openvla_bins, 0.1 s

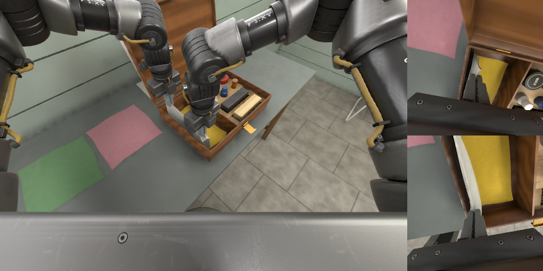R -5 -13 555, 0 55 84, 70 -59 39, 2. L -136 -133 618, 0 54 84, 70 -60 38, 2. Base. Head 0 57. Camera 584, 0 -54 -84

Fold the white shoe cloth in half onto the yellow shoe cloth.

126 129 126 128 128 128 4 126 129 126 128 128 128 4 128 128 128 128 128
